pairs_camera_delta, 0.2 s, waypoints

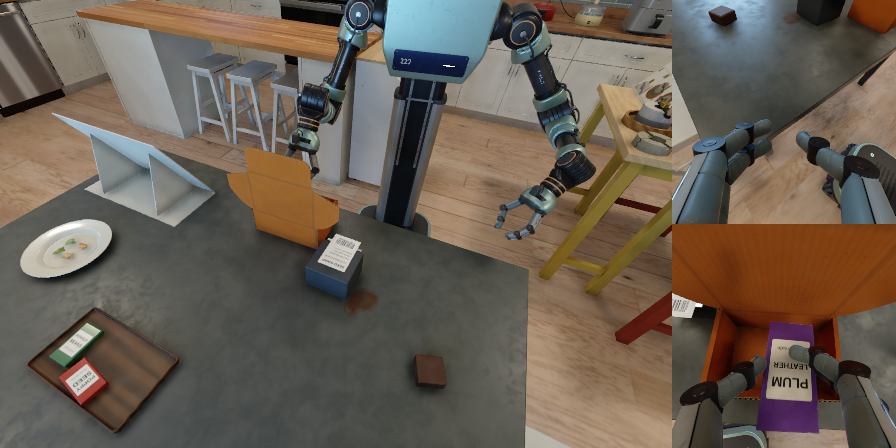R -120 -131 927, -26 94 21, -94 -30 14, 36, tips 0 -27 145, 12 13 144, -12 39 147. L 489 15 903, -66 71 25, -44 -63 64, 25, tips 0 21 145, 12 -20 147, -12 -20 147. Base. Camera 1469, 3 -72 -69

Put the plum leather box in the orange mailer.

R: position x=+13 y=+8 z=+0 rotation rx=+0.7 ry=-1.2 rz=-2.3 grip=-15 thumb thumb_x=+0 thumb_y=+12 thumb_z=-3 index index_x=+0 index_y=+0 index_z=+0 middle middle_x=+0 middle_y=-20 middle_z=-3 | L: position x=+0 y=+0 z=+0 grip=-1 thumb thumb_x=+0 thumb_y=+1 thumb_z=+0 index index_x=+0 index_y=+0 index_z=+0 middle middle_x=+0 middle_y=+0 middle_z=+0 | base forward=+0 left=+0 turn_left=+0.0
